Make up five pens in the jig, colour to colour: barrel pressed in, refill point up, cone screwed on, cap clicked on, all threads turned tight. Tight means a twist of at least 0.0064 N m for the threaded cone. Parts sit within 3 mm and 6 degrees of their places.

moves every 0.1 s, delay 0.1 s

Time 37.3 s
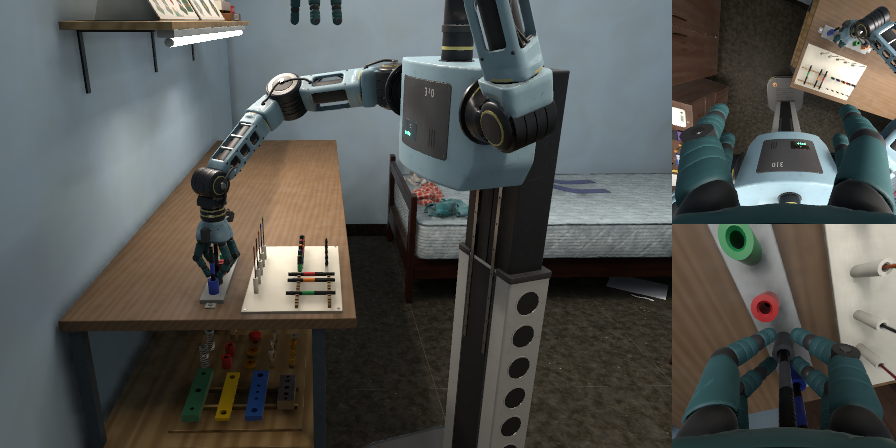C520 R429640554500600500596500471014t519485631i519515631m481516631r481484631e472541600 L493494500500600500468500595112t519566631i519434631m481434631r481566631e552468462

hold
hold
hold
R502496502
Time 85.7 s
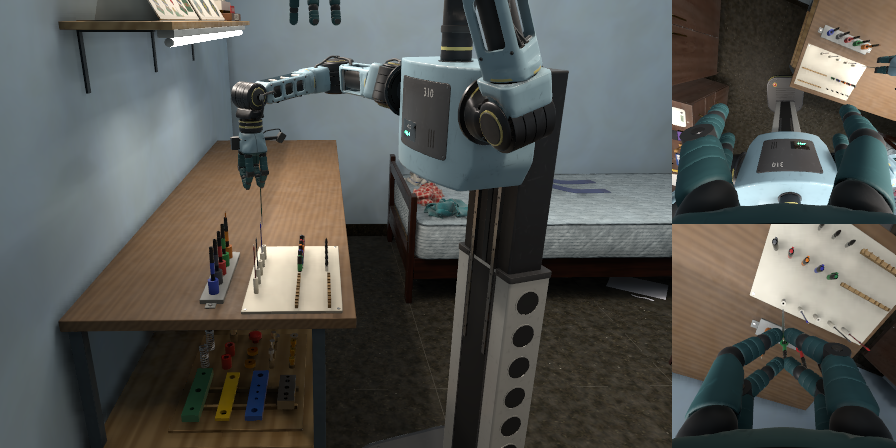C520 R447589590500600500544500410000t519492631i519507631m481506631r481493631e502530641 L492494500500600500468500595112t519566631i519434631m481434631r481566631e552468462

R445476471e452473461
R439493468e450479454
R447506472
R464517480
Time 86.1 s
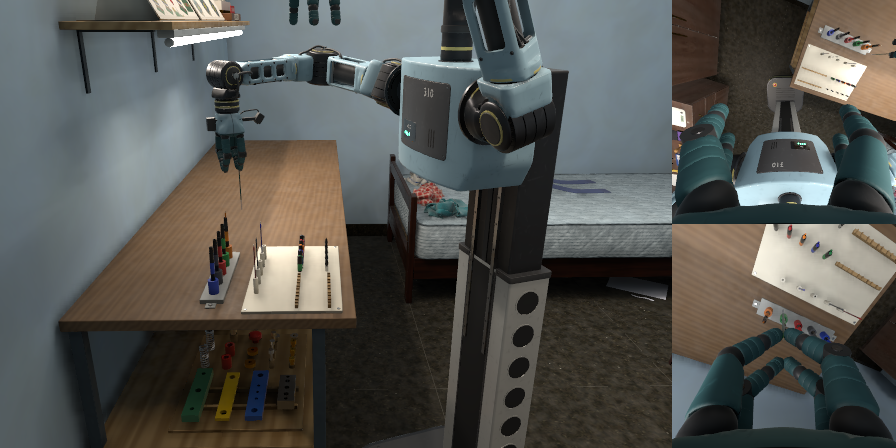C520 R431581582501600500544499410000t519492631i519507631m481506631r481493631e488523629 L492494500500600500468500595112t519566631i519434631m481434631r481566631e552468462

R481520489
hold
R499508498
hold
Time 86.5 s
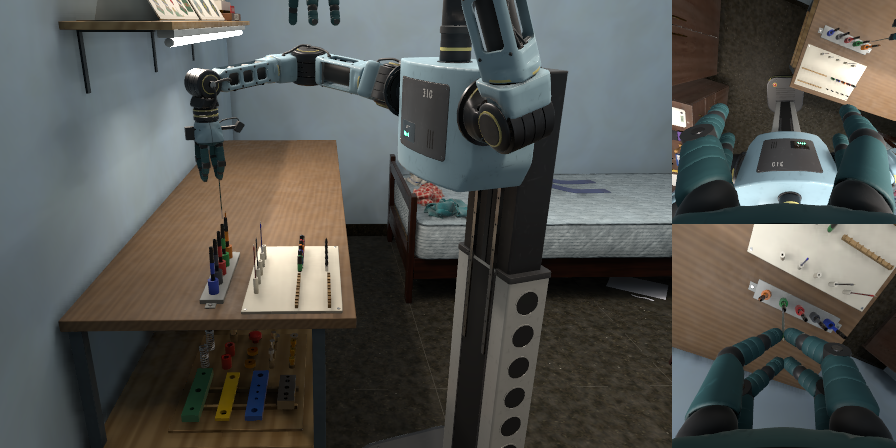C520 R424586578501600500544500410000t519492631i519507631m481506631r481493631e484524625 L492494500500600500468500595112t519566631i519434631m481434631r481566631e553468462

R501501499
hold
hold
hold
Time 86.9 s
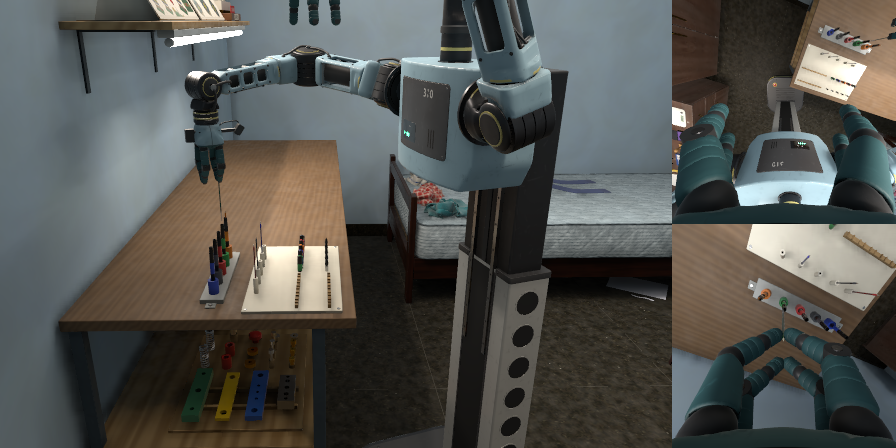C520 R424587578500600500544500410000t519492631i519507631m481506631r481493631e484524625 L492494500500600500468500595112t519566631i519434631m481434631r481566631e552468462

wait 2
R502500498
R502502497
R502504497
R502505498
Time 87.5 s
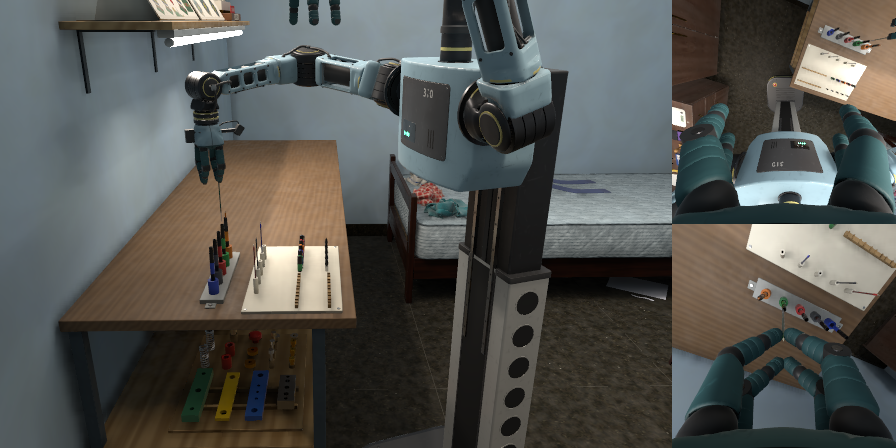C520 R424587577500600500544500410000t519492631i519507631m481506631r481493631e484524625 L492494500500600500468500595112t519566631i519434631m481434631r481566631e553468462

R501506499
R501506499
hold
R502502500
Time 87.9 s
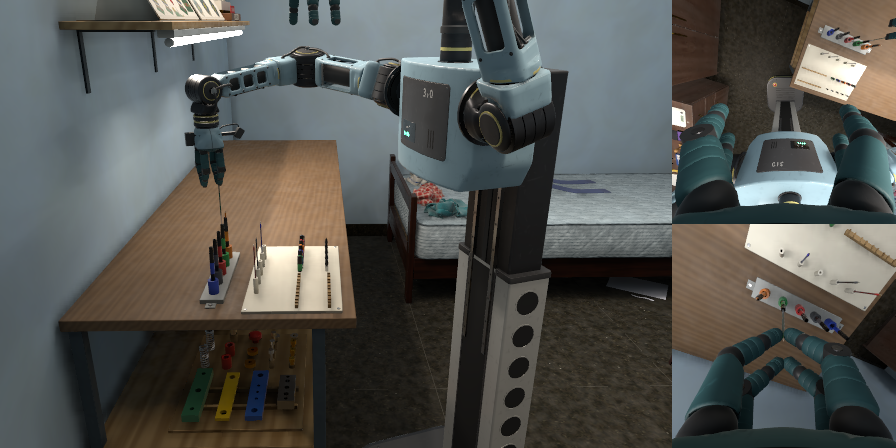C520 R424589577500600500544500410000t519492631i519507631m481506631r481493631e484525624 L492494500500600500468500595112t519566631i519434631m481434631r481566631e553468462

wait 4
R501499499
hold
hold
R502511499
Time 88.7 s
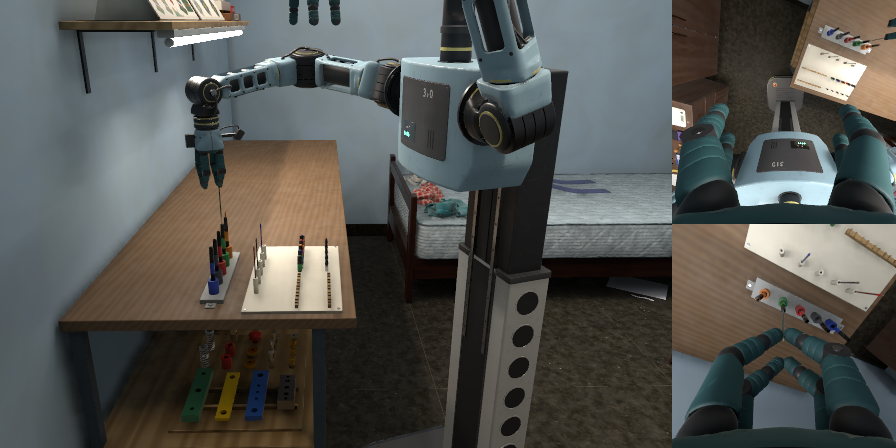C520 R424590577500600500544500410000t519492631i519507631m481506631r481493631e484525624 L492494500500600500468500595112t519566631i519434631m481434631r481566631e553468462

R502524499
R502542499
R501553499500501501500
R501554499
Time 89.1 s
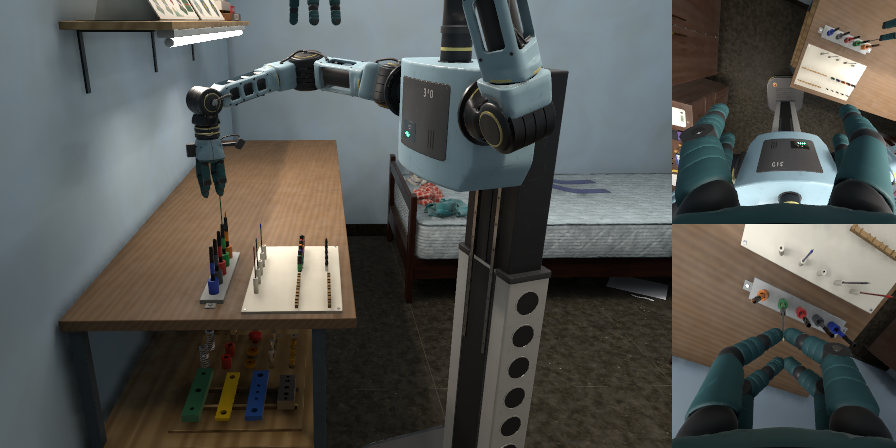C520 R424600577500600500544500410000t519492631i519507631m481506631r481493631e483528623 L492494500500600500468500595112t519566631i519434631m481434631r481566631e552468462

R502549499
R502538499500500501500
R502528500
R502517499
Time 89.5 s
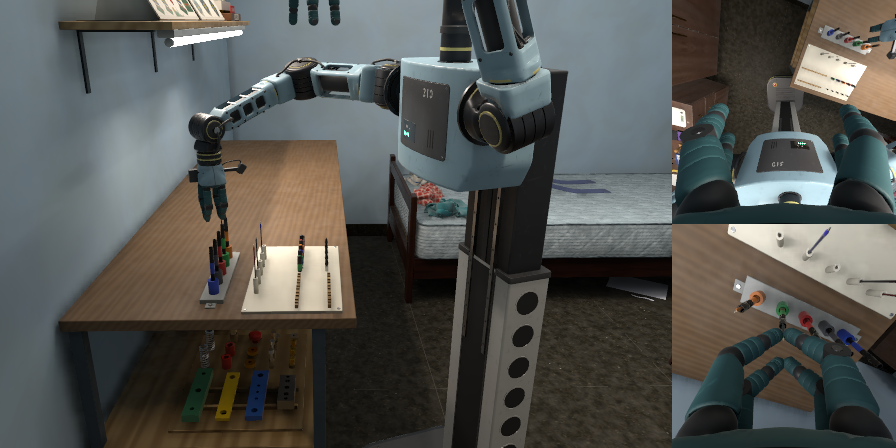C520 R424614577500600500544500410000t519492631i519507631m481506631r481493631e481532622 L492494500500600500468500595112t519566631i519434631m481434631r481566631e553468462

hold
hold
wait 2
R501499500t500502499i500497499m500497499r500503499
R501496500t501500500i500501500m500499500r500499500
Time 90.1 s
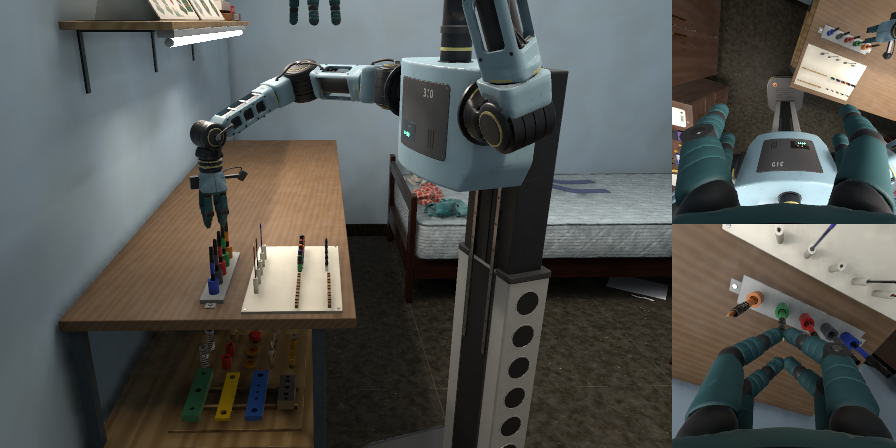C520 R424616577499600500544500410000t519492631i519508631m481506631r481493631e481533621 L492494500500600500468500595112t519566631i519434631m481434631r481566631e552468462

R501484499t500498500i500502500m500502500r500498500e501491500
R504471496t500496500i500504500m500504500r500496500
R515466479t499493500i500507500m500508500r500494500
R528469460t500495500i500506500r500494500
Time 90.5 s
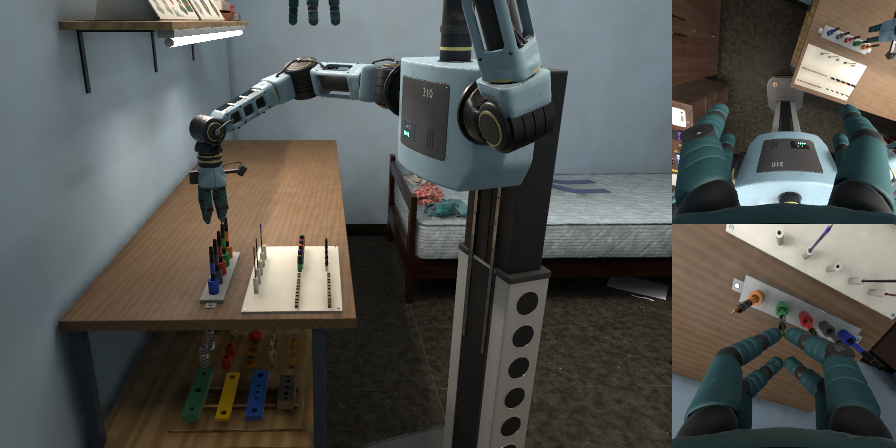C520 R425610576499600500544500410007t519488631i519511631m481510631r481490631e482530622 L492494500500600500468500595112t519566631i519434631m481434631r481566631e553468462

R540479442i500504500
R547488432m500503500
R551496427
R551503428500500499500e481495466
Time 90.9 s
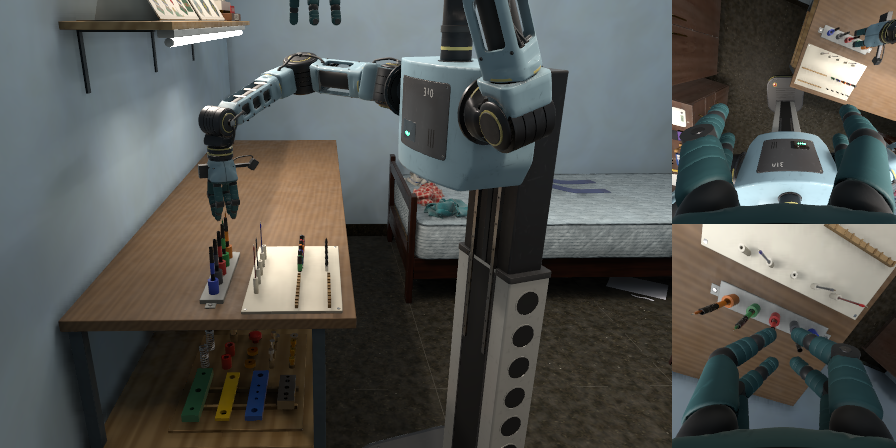C520 R437605558499600501544501410014t519485631i519515631m481515631r481486631e479528618 L492494500500600500468500595112t519566631i519434631m481434631r481566631e553468462

R544517439e481502464
R533530455
R520534473
R511531486
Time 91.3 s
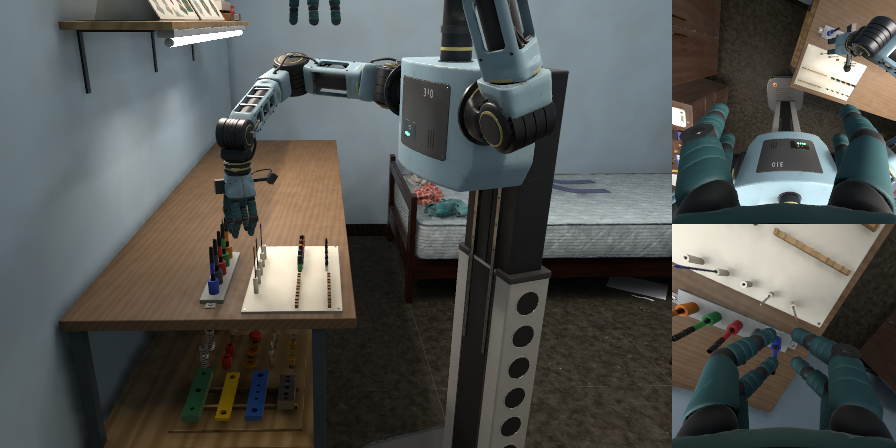C520 R448611542499600501543501410014t519485631i519515631m481515631r481485631e474529608 L492494500500600500468500595112t519566631i519434631m481434631r481566631e552468462

R506524495
R503518498
R502512499
hold
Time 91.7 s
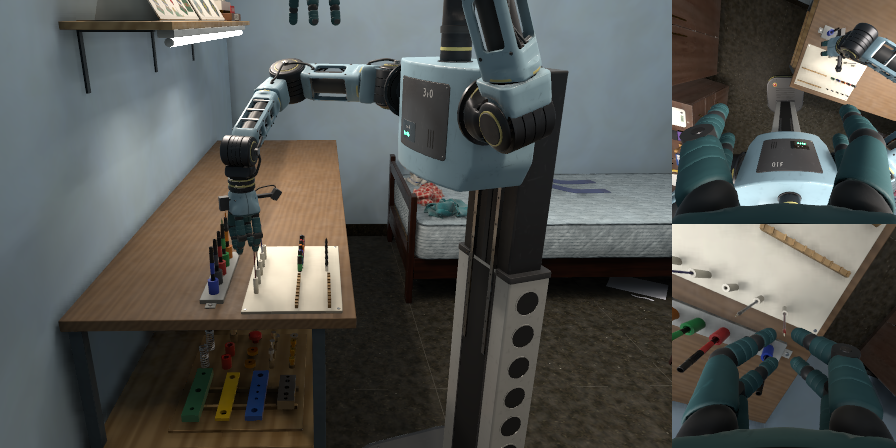C520 R450618540500600500543500410014t519485631i519515631m481515631r481485631e473532606 L492494500500600500468500595112t519566631i519434631m481434631r481566631e553468462

R501503499
hold
R501500500
hold
hold
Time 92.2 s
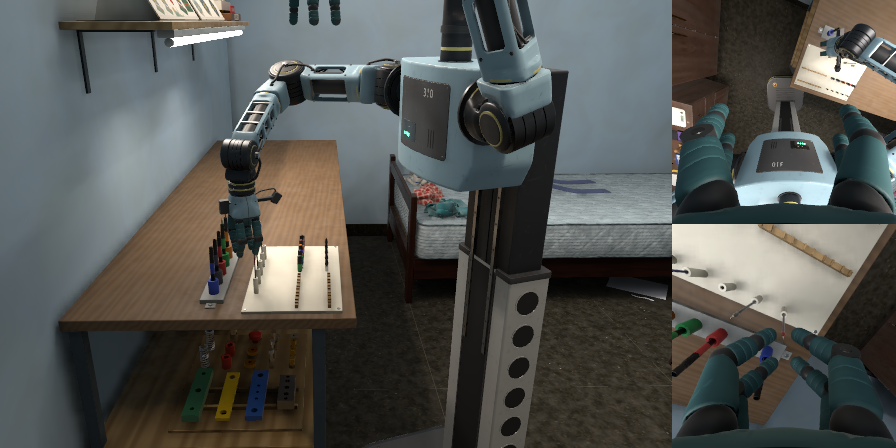C520 R450619540500600500544500410014t519485631i519515631m481515631r481485631e473532606 L492494500500600500468500595112t519566631i519434631m481434631r481566631e553468462

hold
hold
R502499500
hold
hold
R502499500
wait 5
Rt500504500i500494500m500495500r500505500
hold
R502500499t500504500i500494500m500495500
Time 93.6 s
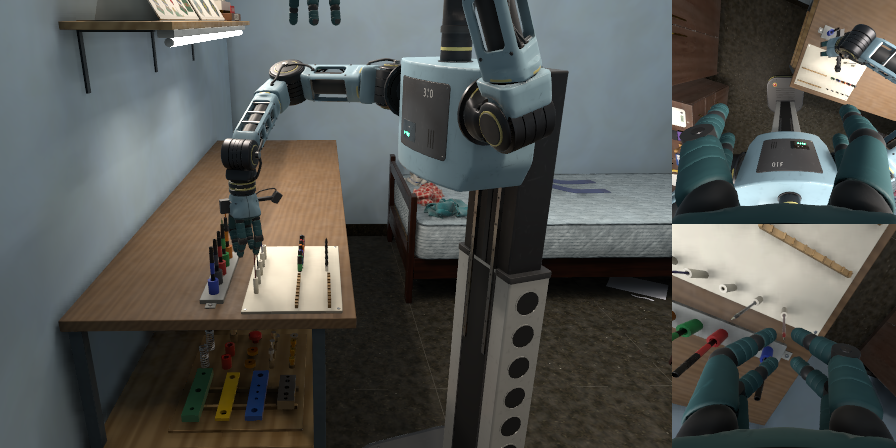C520 R450619540500600500544500410011t519486631i519513631m481513631r481487631e473532606 L492494500500600500468500595112t519566631i519434631m481434631r481566631e553468462

Rt500505500i500494500m500494500r500505500
Ri500494500m500495500r500505500
Rt500505500m500494500r500505500
R501492500t500501499i500496498m500498499r500502499
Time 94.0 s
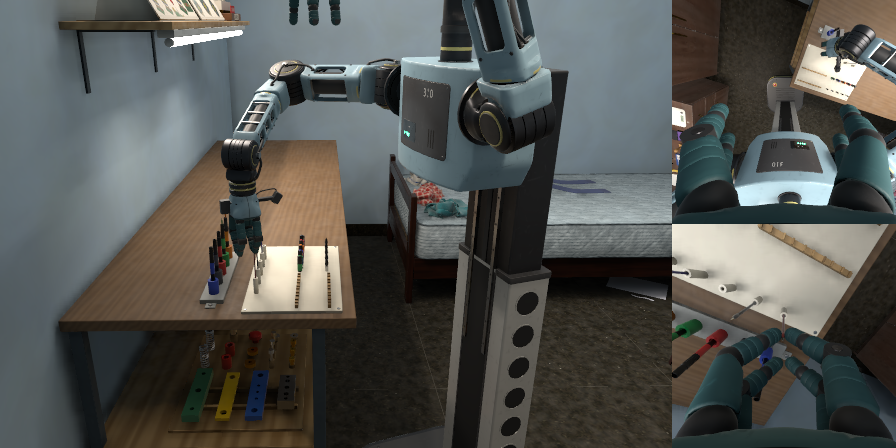C520 R450619540500600500544500410001t519491631i519508632m481508631r481493631e473532606 L492494500500600500468500595112t519566631i519434631m481434631r481566631e553468462

R501480500t500503499i500494497m500496498r500504498
R501464500t500502498m500496497
R501449500t500505498i500493497m500494497r500505498
R501436500m500494498r500505498e506475510
